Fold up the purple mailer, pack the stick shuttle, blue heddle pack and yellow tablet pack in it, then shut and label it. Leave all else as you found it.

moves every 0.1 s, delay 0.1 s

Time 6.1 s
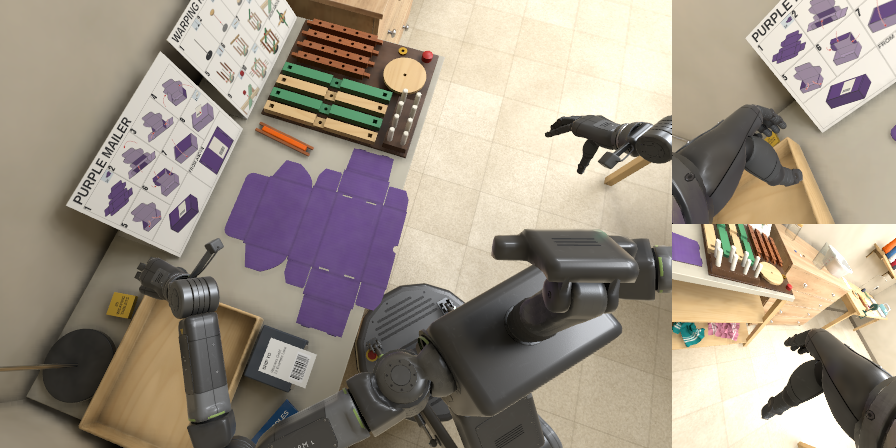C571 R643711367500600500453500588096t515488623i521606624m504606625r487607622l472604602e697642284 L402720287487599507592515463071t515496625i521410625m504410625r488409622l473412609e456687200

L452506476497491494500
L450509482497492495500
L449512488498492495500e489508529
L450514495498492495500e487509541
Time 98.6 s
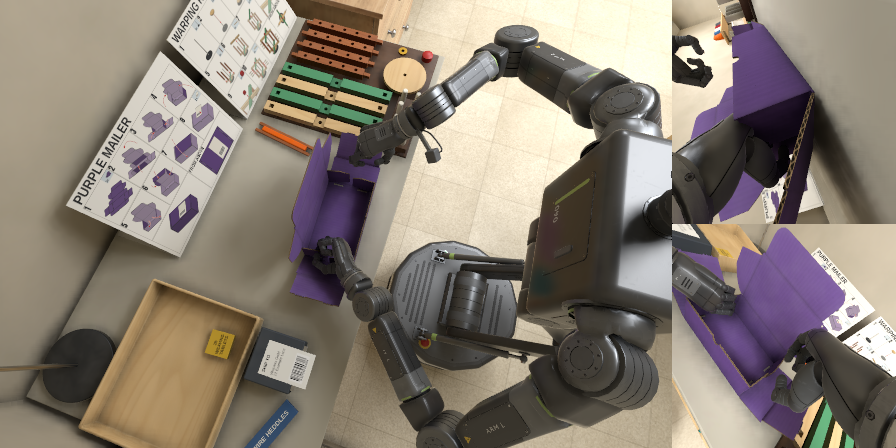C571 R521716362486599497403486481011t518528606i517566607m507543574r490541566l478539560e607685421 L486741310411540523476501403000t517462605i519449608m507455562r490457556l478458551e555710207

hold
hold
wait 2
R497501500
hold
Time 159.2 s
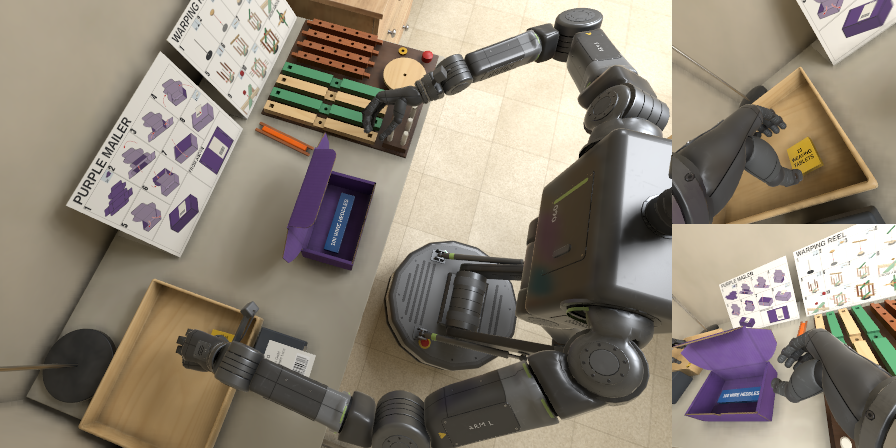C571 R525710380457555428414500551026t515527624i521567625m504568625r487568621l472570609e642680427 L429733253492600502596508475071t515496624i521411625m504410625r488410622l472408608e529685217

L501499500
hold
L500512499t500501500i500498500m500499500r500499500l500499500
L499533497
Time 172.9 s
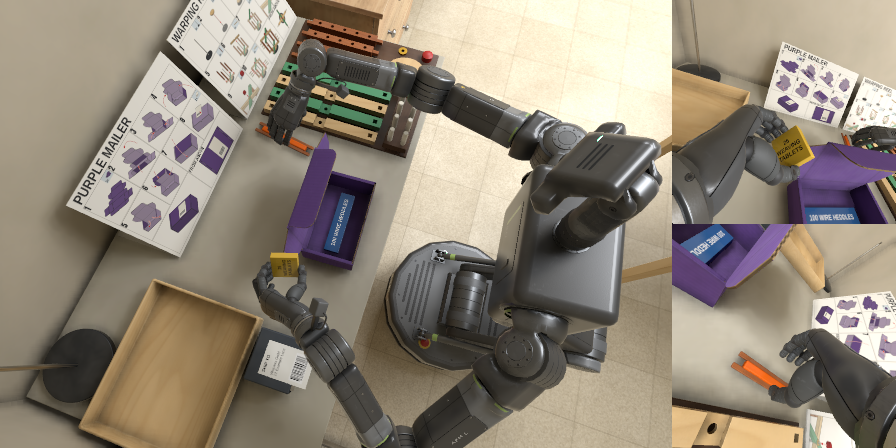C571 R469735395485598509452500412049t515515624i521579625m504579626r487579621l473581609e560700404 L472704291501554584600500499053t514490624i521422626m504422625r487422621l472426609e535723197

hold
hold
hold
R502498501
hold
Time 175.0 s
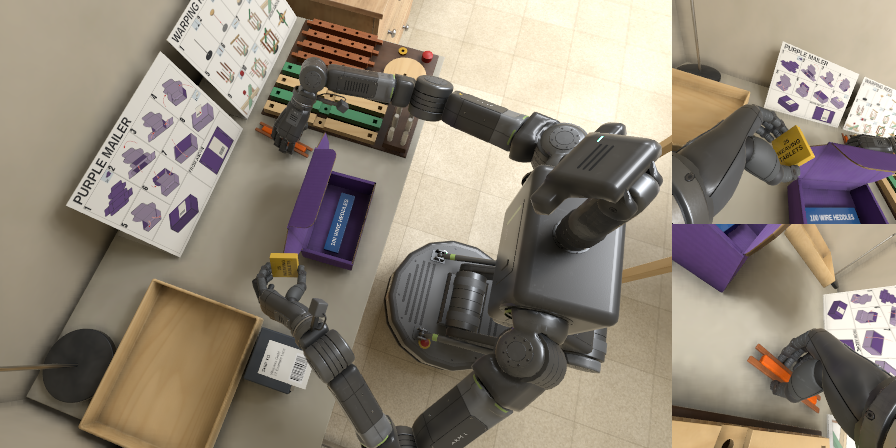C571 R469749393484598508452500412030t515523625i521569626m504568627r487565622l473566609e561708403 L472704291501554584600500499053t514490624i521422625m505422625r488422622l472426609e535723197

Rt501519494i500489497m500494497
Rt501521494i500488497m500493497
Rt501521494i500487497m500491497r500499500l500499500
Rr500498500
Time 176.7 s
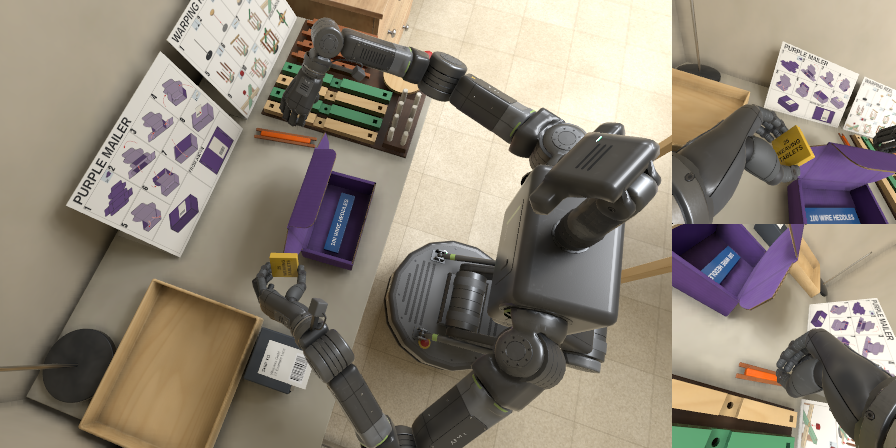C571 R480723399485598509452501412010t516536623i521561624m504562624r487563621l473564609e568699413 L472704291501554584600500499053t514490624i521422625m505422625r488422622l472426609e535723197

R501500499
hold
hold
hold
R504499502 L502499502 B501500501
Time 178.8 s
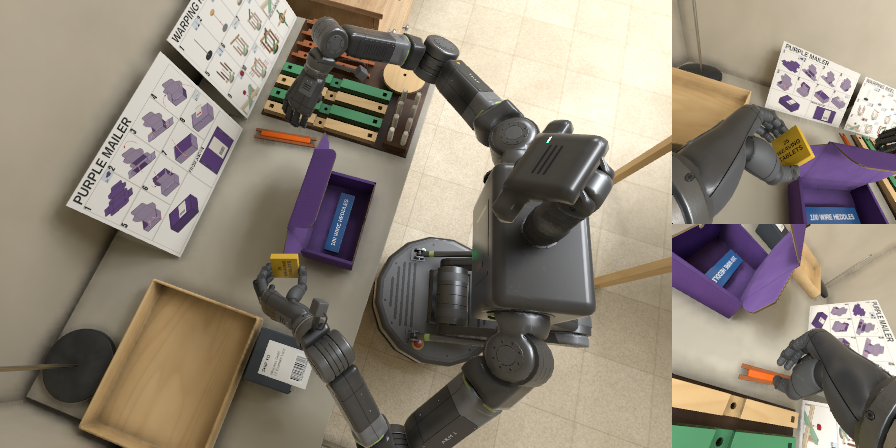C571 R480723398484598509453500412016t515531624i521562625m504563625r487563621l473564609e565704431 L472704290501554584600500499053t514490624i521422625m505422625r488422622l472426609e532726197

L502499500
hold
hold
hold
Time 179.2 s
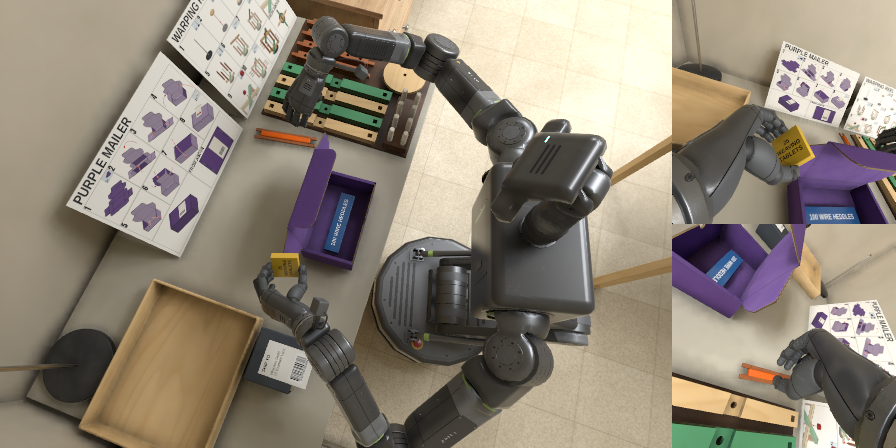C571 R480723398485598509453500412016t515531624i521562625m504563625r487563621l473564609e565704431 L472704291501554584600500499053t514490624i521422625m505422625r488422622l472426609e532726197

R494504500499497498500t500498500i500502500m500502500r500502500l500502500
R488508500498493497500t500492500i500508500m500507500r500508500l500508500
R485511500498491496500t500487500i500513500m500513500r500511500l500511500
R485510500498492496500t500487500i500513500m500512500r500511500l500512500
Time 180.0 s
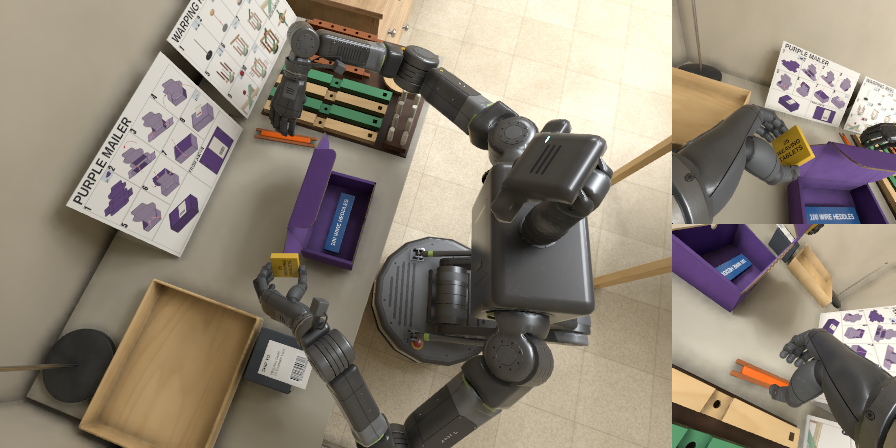C571 R470731398494600501470499405046t515516624i521578625m504577625r487578622l473579610e549705420 L472704291501555584600500499053t514490624i521422625m505422625r488422622l472426609e532726197

R485510500498492496500
R486509500498492497500
R492505500499495498500
hold
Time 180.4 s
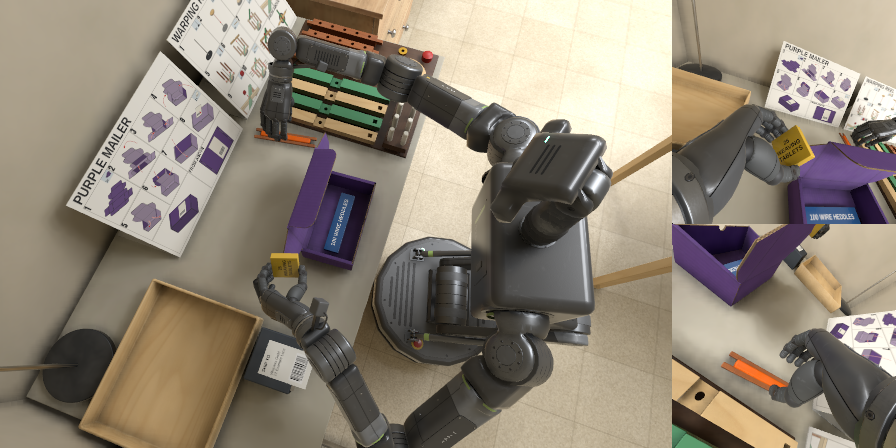C571 R464736398499600496482496402046t515516624i521578625m504578625r487578622l473580610e538702411 L472704290501555584600500499053t514490624i521422625m505422625r488422622l472426609e532726197

Lt500476497m499507499
hold
R501502499
R501519499
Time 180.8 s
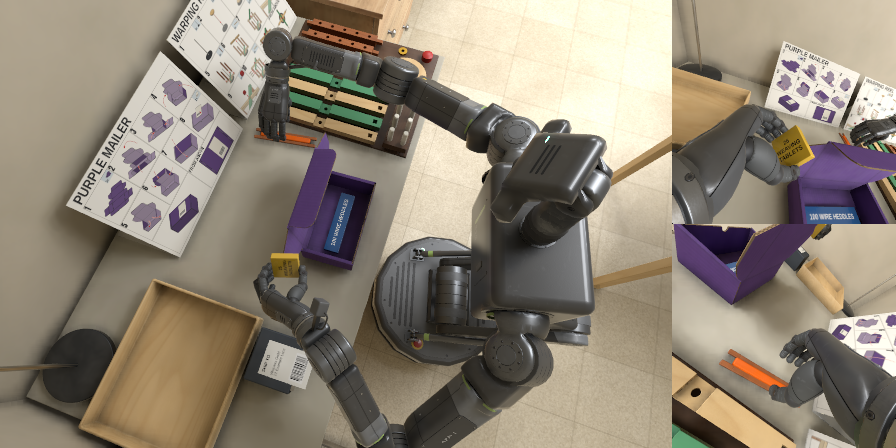C571 R464736399500600497482497402046t515516624i521578625m504578625r487578622l473580610e538702411 L472704290501554584600500499053t514490624i520422625m503422626r488422622l472426609e532726197

R502535500
R502534501
R501520500
R501507499500500501500
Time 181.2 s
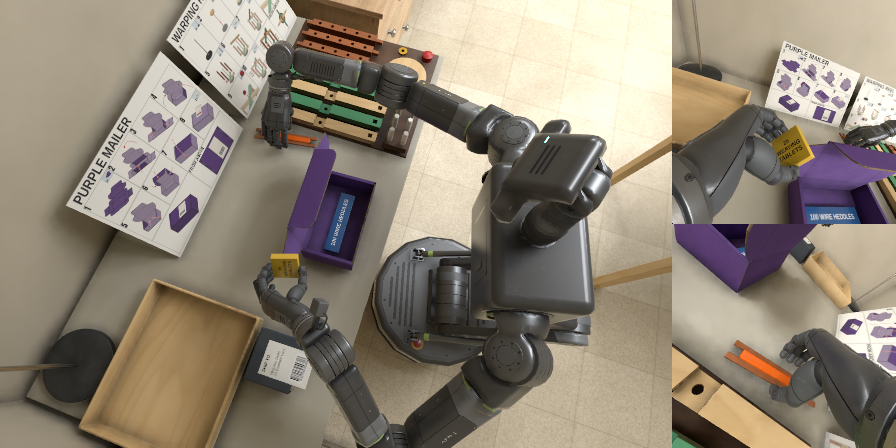C571 R464748399500600497482497402046t515516624i521578625m504578625r487578622l473580610e539708411 L472704291501555584600500499053t514490624i520422625m503422626r488422622l472426609e532726197

hold
Rt500507500i500495500m500494500r500494500l500496500
Rt501513500i500489500m500489500r500489500l500491500
Ri500489500m500488500r500488500l500490500
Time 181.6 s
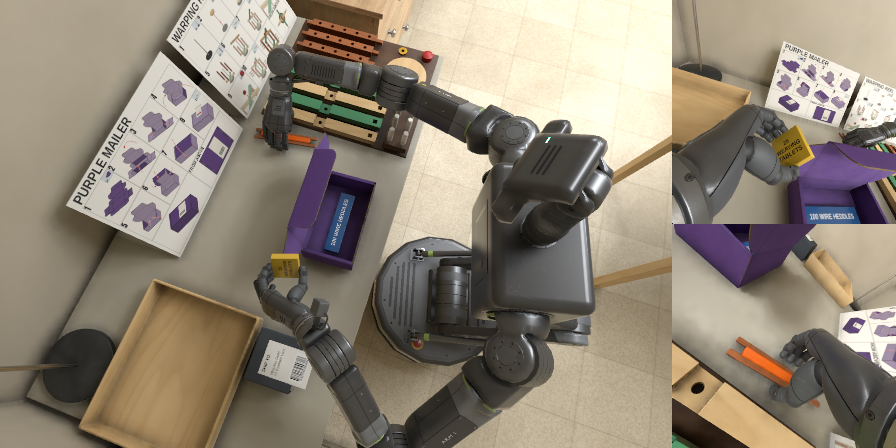C571 R464749399499600497482497402043t515517624i521575625m504574625r487574622l473577610e540708411 L472704290501554584600500499053t514490624i520422625m503422626r488422622l472426609e532726197

Rt500512500i500489500m500489500r500490500l500490500
R501502499t500501499i501500500m500499499r500495500l500495500
Rt501510497i500498499m500499498r500499500l500496500
Rt501519495i500495498m500497498r500498499
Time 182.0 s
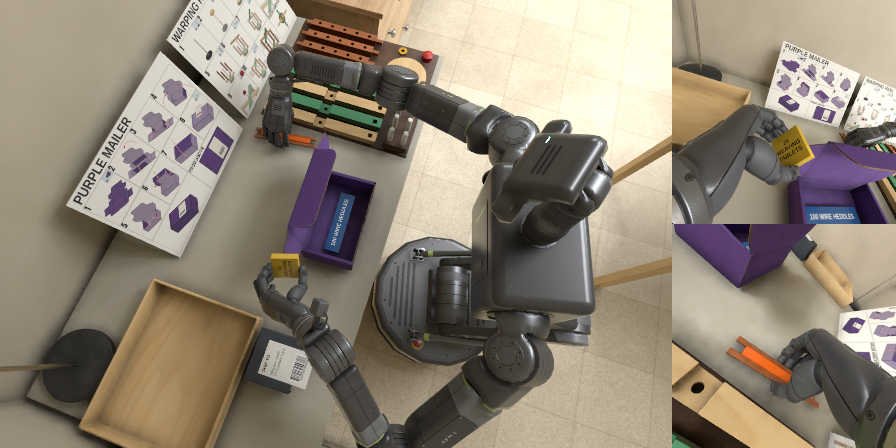C571 R464749399499600497482497402031t515521625i521568626m504567626r487565622l473567610e540708411 L472704290501554584600500499053t514490624i520422625m503422626r488422622l472426609e532726197

Rt502525493i499491497m500495498
Rt502523494
Ri500490497m501494498r501497499
hold
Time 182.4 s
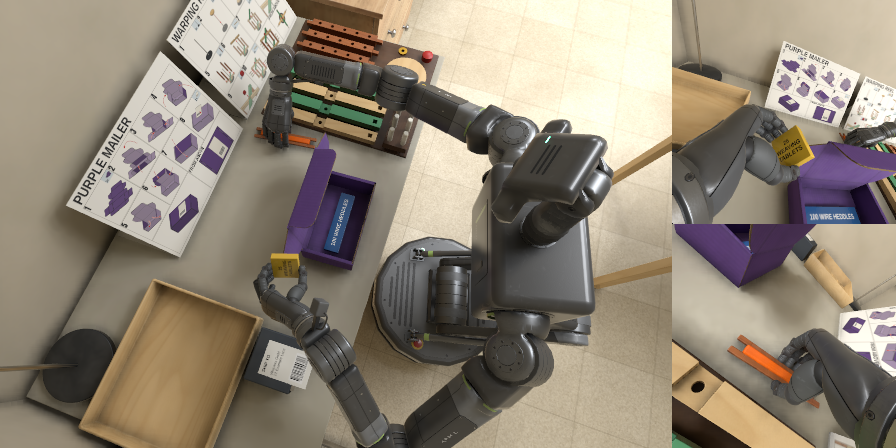C571 R464749399499600497482497402029t515524624i520568625m503567625r487566622l473565610e540708411 L472704290501554584600500499053t514490624i520422625m503422626r488422622l472426609e532726197

Rt501522494
hold
R502498499
R502493499
R501488499
R501485500
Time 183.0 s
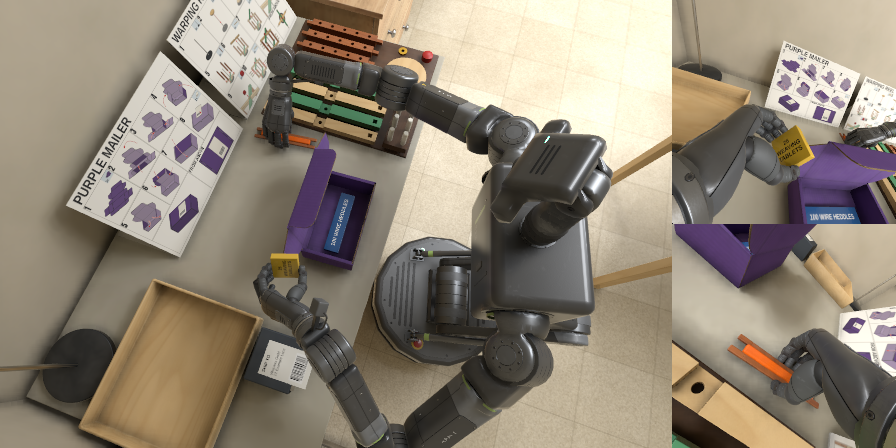C571 R464748399499600497482497402029t515524624i521568625m504568625r488565621l473565610e540707411 L472704291501554584600500499053t514490624i520422625m503422626r488422622l472426609e532726197

R503478501500501500500
R505465503500503500500
R509457504500504500500e507484512
R515457504500504500500e513486515
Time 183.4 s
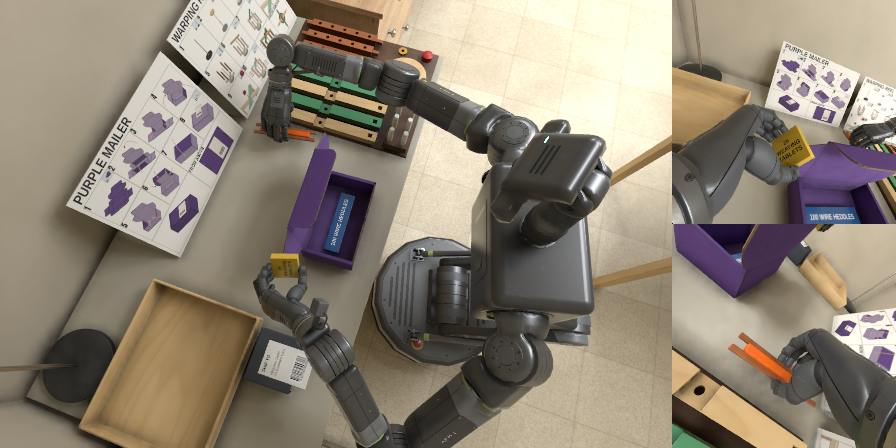C571 R465736400499600497479497402029t515524624i521568625m504568625r488564621l473565610e541703414 L472704290501554584600500499053t514490624i520422625m503422626r488422622l472426609e532726197

R525466503499504500500e521495520
R535476501499505500500
R542487500500505500500
R545492499500504500500
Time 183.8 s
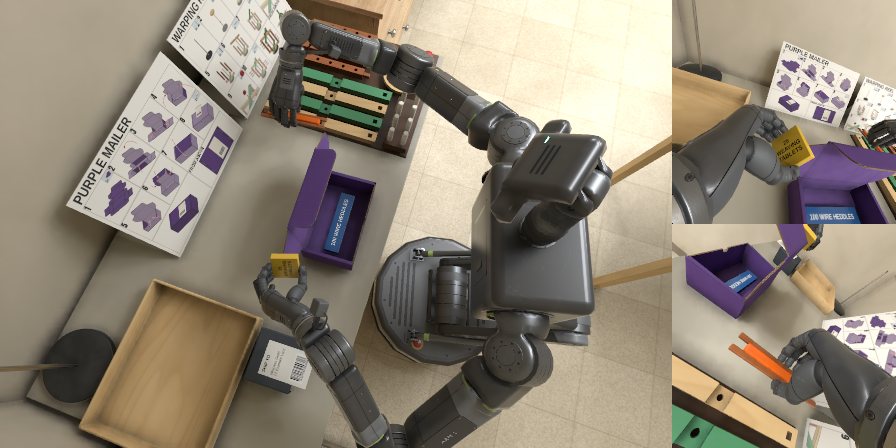C571 R477723401498600497473497404029t515524624i521568625m504568625r488564621l473565610e554703425 L472704290501554584600500499053t514490624i520422625m503422626r488422622l472426609e532726197

R546494498499504499500
R546494498499504499500
R536496498499503500500
R517498499
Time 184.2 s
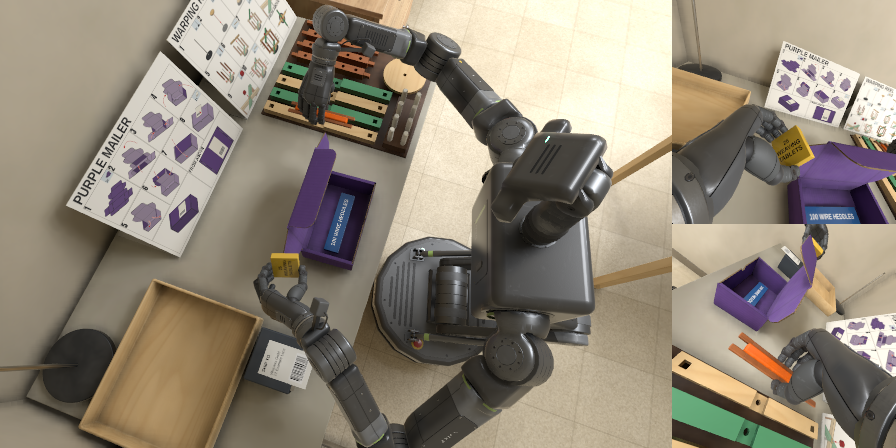C571 R496721401498600497467497406029t515524624i521568625m504568625r488564621l473565610e573703434 L472704291501554584600500499053t514490624i520422625m503422626r488422622l472426609e532726197

R504499499
R500499499500500499500i499489497m500492497r500499500 Lt501476496m501507498r499503500
R500499499
hold
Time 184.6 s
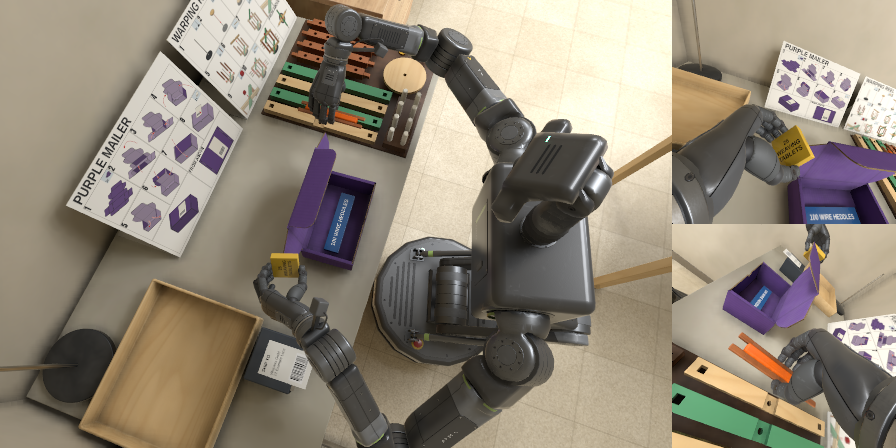C571 R498721401499600497466497406029t515524624i521568625m504568625r488564621l473565610e573703434 L472704291501555584600500499053t514490624i520422625m504422626r487422622l472426609e532726197

R500499499 L501498498 B500500499
R496499497 L499499496500499500500 B498500497
R490499494500499500500 L497499493500498500500 B495500493
R486498492500497500500e482500493 L496499490500498500500 B493501489
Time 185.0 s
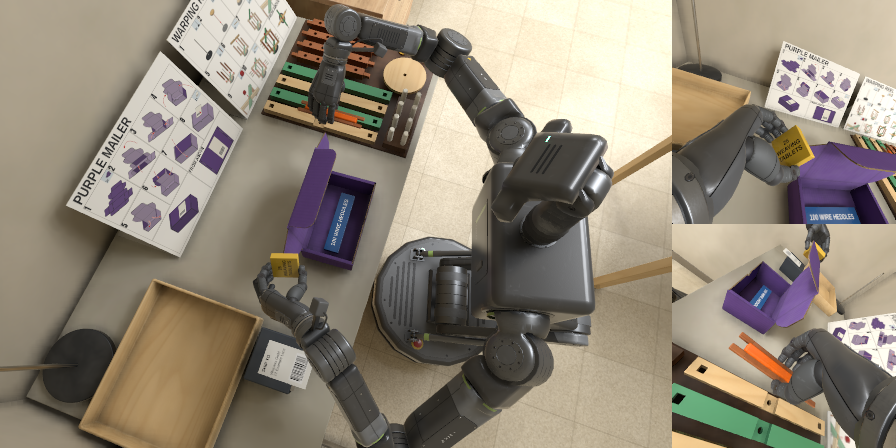C571 R497721400499600497466496406028t515524624i521568625m504568625r488564621l473565610e573704433 L472704291501555584600499500053t514490624i520422625m504422625r487422622l472426609e532726197

R483497490500497501500 L495498487500497500500 B491501485
R479498488500497501500 L492499485500496500500 B490501483
R476500487500496500500 L491500484500496500500 B488501481
R473499486501496500500 L490499482500496500500 B487502480
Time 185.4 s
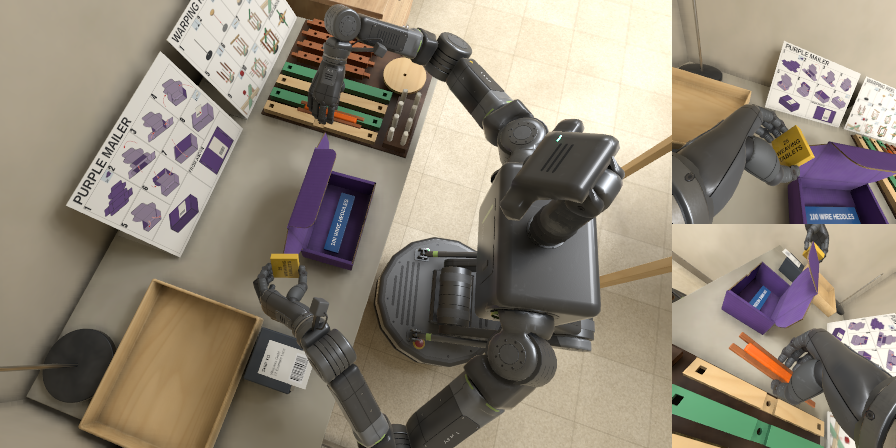C571 R497721400498600496466496406028t515524624i521568625m504568625r488564621l473565610e573704429 L472704290500555584600499500053t514490624i520422625m504422625r487422622l472426609e533725197

R473498485501496500500 L490498481501496500500 B487502478
R473498485500496501500 L490498481501496501500 B487501478
R474499486500496501500 L490500483500496500500 B487501479
R476499487500496500500 L492499485500496500500 B488501481
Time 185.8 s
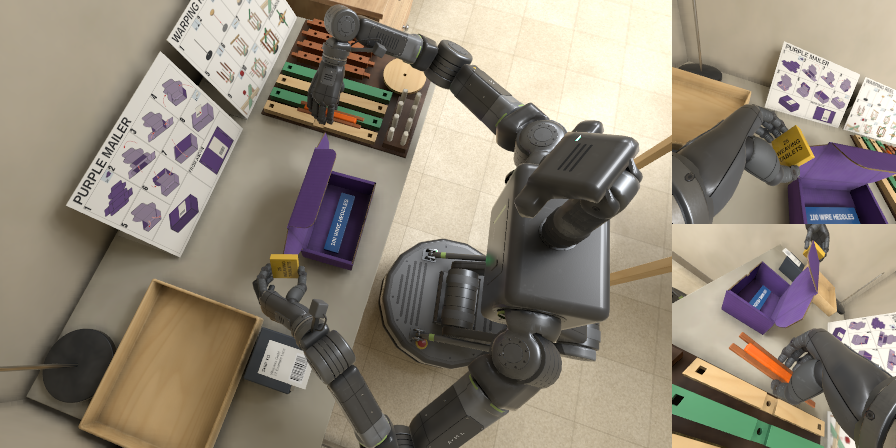C571 R497721400499600496466496406028t515524624i521568625m504568625r488564621l473565610e573703423 L472704290501554584600500499053t514490624i520422625m504422625r487422622l472426609e535724197

R479498489501496500500 L493499486500496500500 B489501482
R482499490501497501500 L493499488500497500500 B491501485
R486499492500498501500 L495499490500498500500 B493501488
R490499495500498500500 L497499493500498500500 B495501492
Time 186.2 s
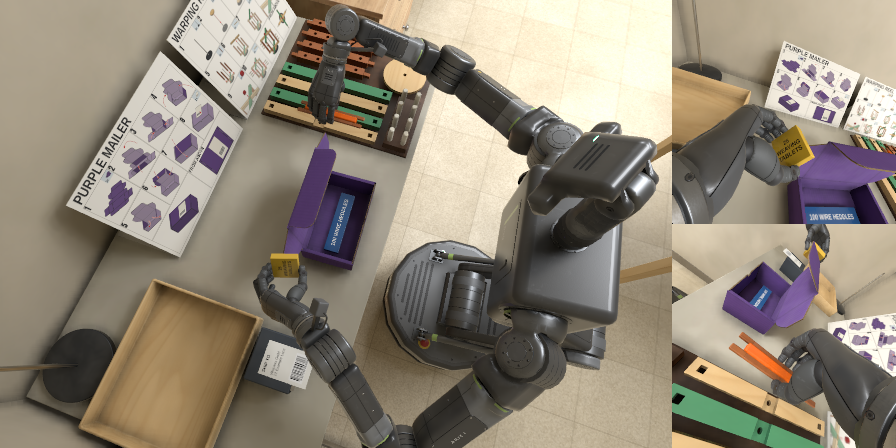C571 R498721400498600497466497406028t515524624i521568625m504568625r488564621l473565610e574701418 L472704290501554584600500499053t514490624i520422625m504422625r487422622l472426609e535723197

R495499498 L498499497 B497501496
R499499499
hold
L502499500t500476496r501504499
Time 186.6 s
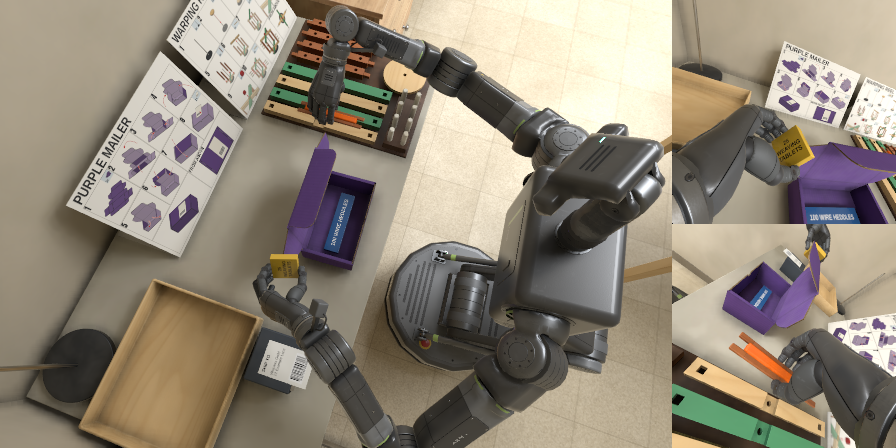C571 R498721400499600497466497406028t515524624i521568625m504568625r488564621l473565610e574700416 L472704290501554584600499499053t514490624i520422625m504422625r487422622l472426609e535723197

hold
hold
hold
hold
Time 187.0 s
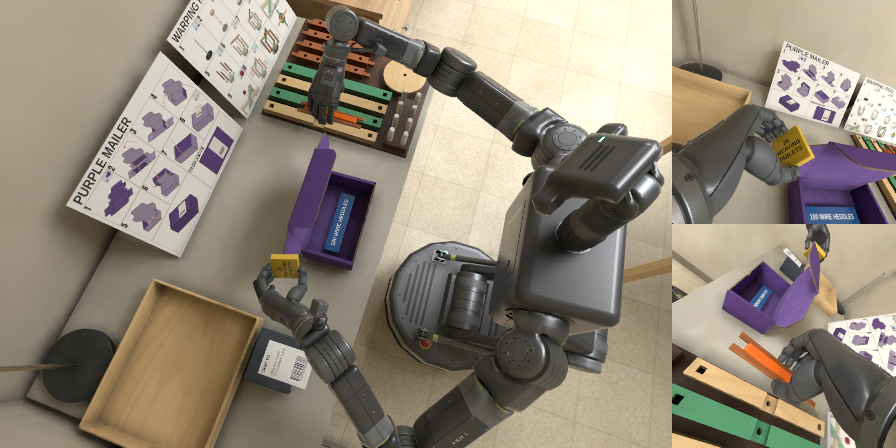C571 R498721400499600497466497406028t515524624i521568625m504568625r488564621l473565610e574700417 L472704290501554584600499499053t514490624i520422625m504422625r488422622l472426609e536723197

hold
R501500500 L501500500
Re500496497 Le504497500
Re501492496 Le506493500
Re502489495 Le508491500
Re502490495 Le508492500
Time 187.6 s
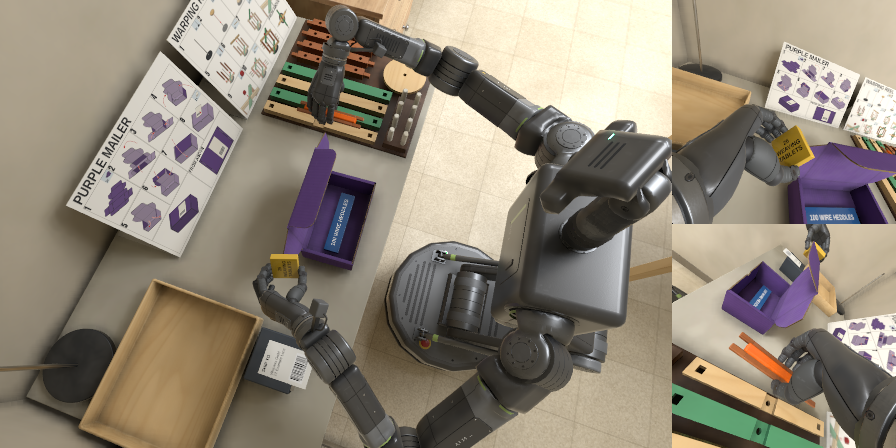C571 R498721400499600497466497406028t515524624i521568625m504568625r488564621l473565610e575698415 L472704290501554584600499499053t514490624i520422625m504422625r488422622l472426609e538721196

Re502488494 Le509490500
R500501499e502487493 L500501500e510488500
Rt500520494e502485492 Le511486500
Re502484492 Le511486500
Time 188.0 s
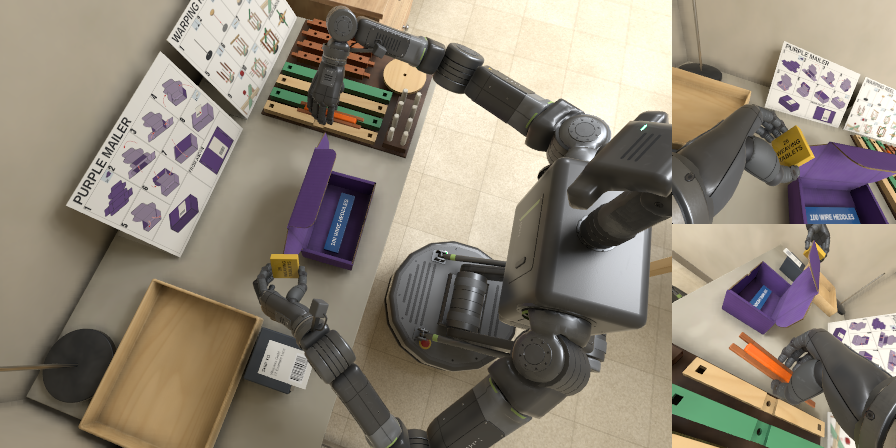C571 R497721400499600497466497406028t515524624i521568625m504568625r488564621l473565610e576692413 L472705290501554584600499499053t514490624i520422625m504422625r488422622l472426609e542716196

Re502483492 Le510486501
Re501484492 L501499500e510486501
Re500484492 Le509486501
R501499501e500484492 Le509485501
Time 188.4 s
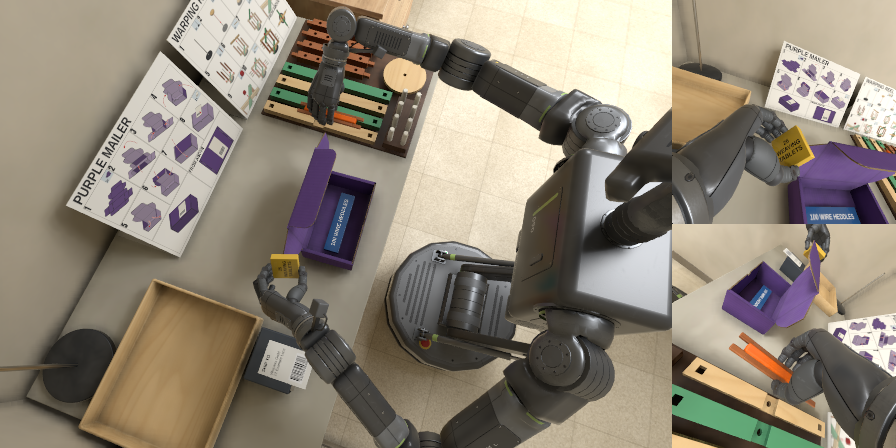C571 R497721400499600497466496406028t515524624i521568625m504568625r488564621l473565610e576685410 L472704290501554584600499499053t514490624i520422625m504422625r488422622l472426609e547709196

Re500483492 Le509485501
R501498500e500484493 L501498500e508486501
Re499486493 Le507488502
R501498499e499488494 Le505490501
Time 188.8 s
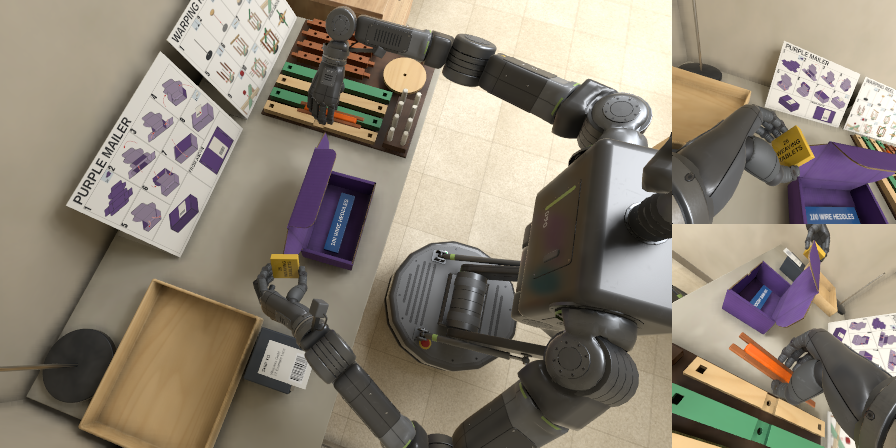C571 R498721400499600497466497406028t515524624i521568625m504568625r488564621l473565610e576678407 L472704290501554584600499499053t514490624i520422625m504422625r488422622l472426609e550703197

Re499490495 L501498499e504491501
Re499493496 Le503493501
R501497500
Re499496498 Le501497501
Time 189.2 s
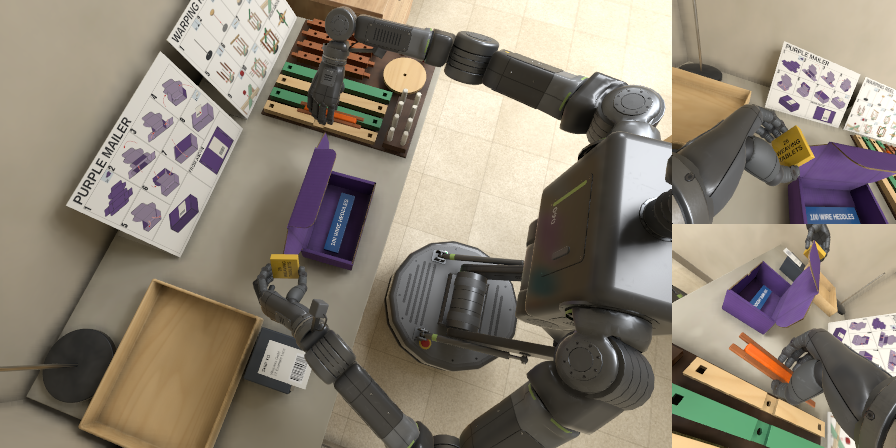C571 R498721400499600497466496406028t515524624i521568625m504568625r488564621l473565610e576675405 L472704290501554584600499499053t514490624i520422625m504422625r488422622l472426609e552700197

R501498500
hold
hold
hold
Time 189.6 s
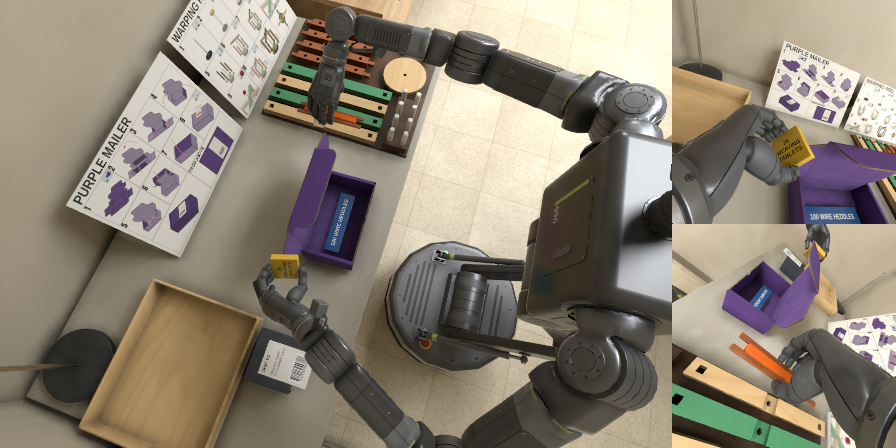C571 R497721400499600497466497406028t515524624i521568625m504568625r488564621l473565610e576674405 L472704290501554584600499500053t514490624i520422625m504422625r488422622l472426609e552700197

hold
R508498498500506500500 L515500500493502501500
R516498496500511500500 L530503499485504503500
R521498496500513500500 L537504499481504504500
R520496495500513501500 L536504501481504503500
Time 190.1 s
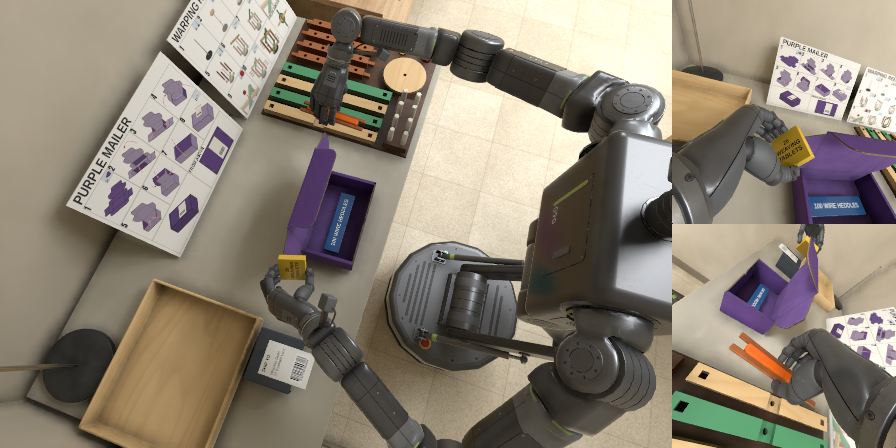C571 R501721399499600497457497410028t515524624i521568625m504568625r488564621l473565610e586679412 L480706289502565576600502496053t513490624i520422625m504422625r488422622l472426609e553698193

R519498495499514500500 L534506504481505503500
R517499494499514500500 L531508509482505503500
R517498494500513500500 L526508518482505503500
R518498493500513500500 L520508527482505503500
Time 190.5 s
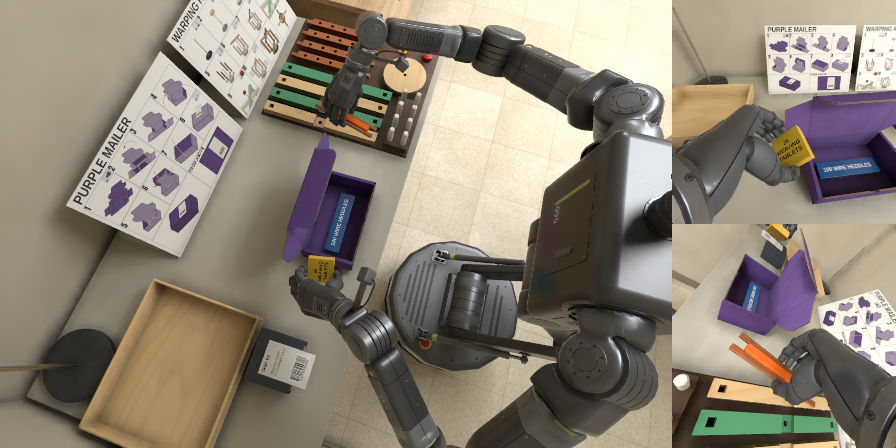C571 R509721397498600498439497421028t515524624i521568625m504568625r488564621l473565610e600683418 L494710291503584554599504489053t513490624i520422625m504422625r488422622l472426609e550697197

R518498493499513500500 L514508533482505503500
R517498492499513500500 L510507535482505503500
R516498490499513500500 L508507536482504503500
R515498489500513500500 L507508536481504503500
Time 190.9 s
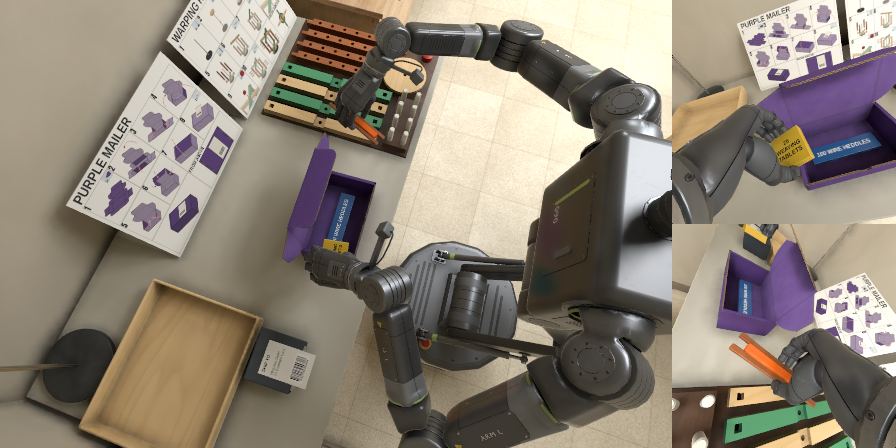C571 R516720394498600498425497434028t515524624i521568625m504568625r488564621l473565610e611683422 L499714305502595530598504481053t513490624i520422625m504422625r488422622l472426609e539700217

R515498488500513500500 L507508535481505503500
R514499488500512500500 L507508534483505503500e483491549
R509499491500508500500 L507511533489503502500
L505513532494501501500
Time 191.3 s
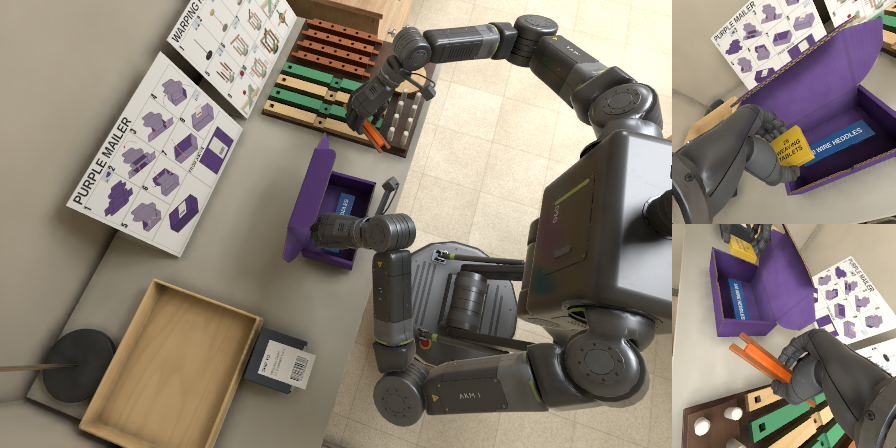C571 R522720389497600498414497449028t515524624i521568625m504568625r488564621l473565610e617682424 L502719320499600504596502473053t513490624i520422625m504422625r488422622l472426609e532697238

R500498498500500500500 L503514530
L502516527
L502523516
R501498499 L502531505
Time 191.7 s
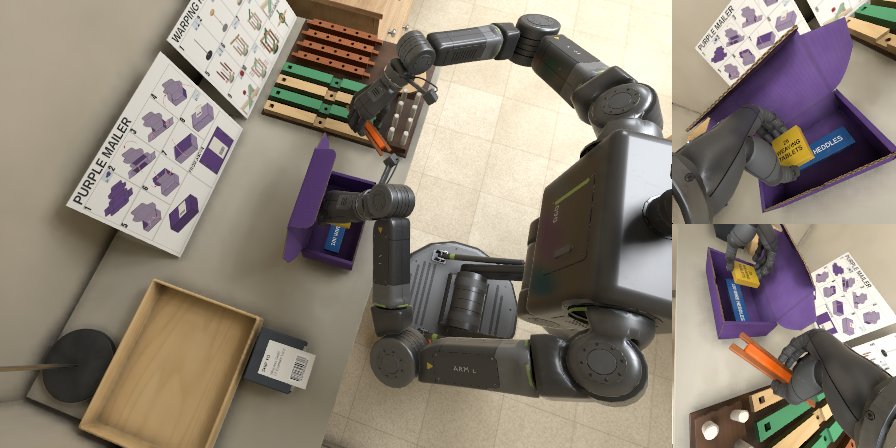C571 R522720389497600498413497450028t515524624i521568625m504568625r488564621l473565610e617682424 L503726332499600500596501473053t513490624i520422625m504422625r488422622l472426609e533700249

L501534499e508511495
L500533498
L500523498501500501500t501476497i500512498r500503500
L501513499
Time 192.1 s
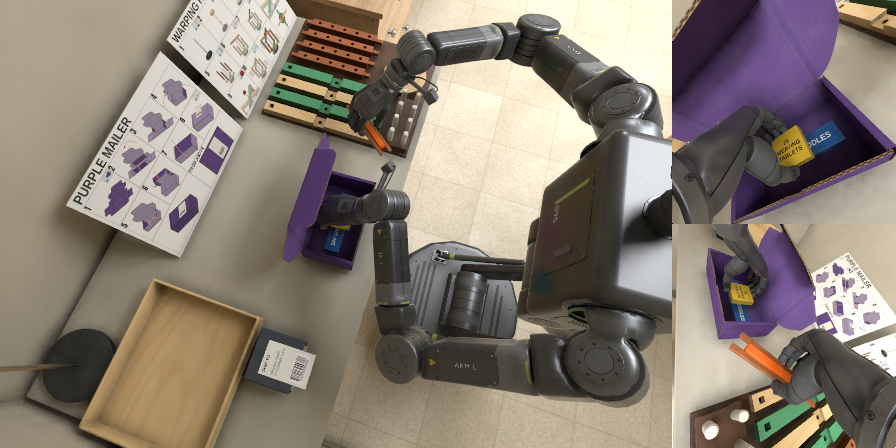C571 R522720389497600498414497450028t515524624i521568625m504568625r488564621l473565610e617682424 L503741333499600500596501473053t513490624i520422625m504422625r488422622l472426609e537704247

L501506499500500502500
R501499499 L501506499t501482498i500509499m500505499r500503500
Rt501520495i500488497r500498499 Lt500494500i500503500m500502500r500501500
Lt500501500i500499500m500499500r500499500l500499500
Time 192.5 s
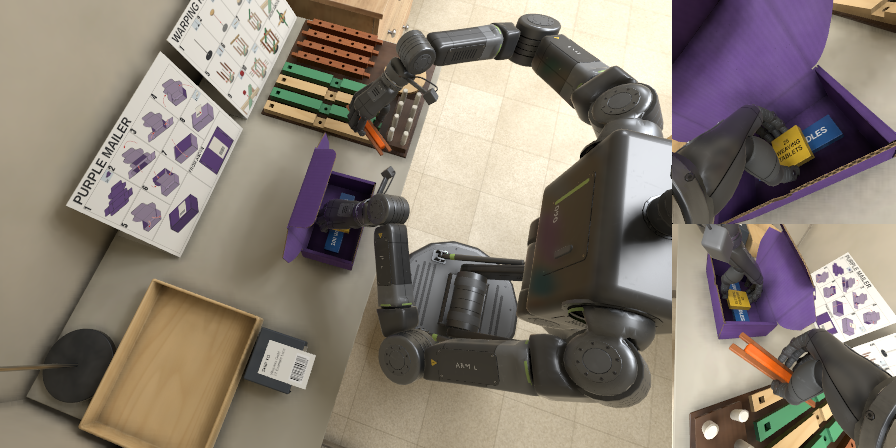C571 R522720389497600498414497450028t515524624i521568625m504568625r488564621l473565610e617682424 L503744333496600501596504473053t514490624i521422625m504422625r487422622l472426609e538705247

Lt500501500i500499500m500499500l500498500
Lt500501500i500498500m500498500r500498500l500497500
Rr500499500 Lt500502500i500498500m500498500r500497500l500497500
Lt500505500i500493500m500493500r500492500l500493500
